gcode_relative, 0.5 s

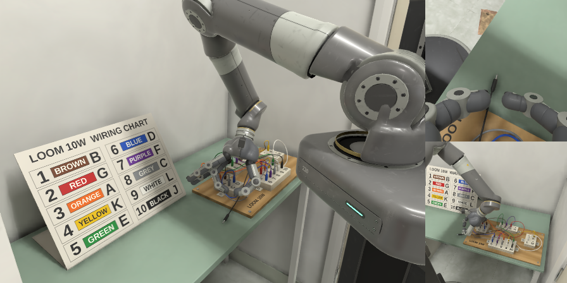R 190 -346 74, 41 50 -77, 85 -51 12, 13, tips 0 -19 158, 30 125 157, 0 17 160, -30 125 157. Base. Camera 464 377 562, -27 -88 -38, -96 29 1

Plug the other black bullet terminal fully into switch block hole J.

G91 G1 X-0.2 Y-1.5 Z-14.4 A2.8 B-1.7 C-12.8 S13.4
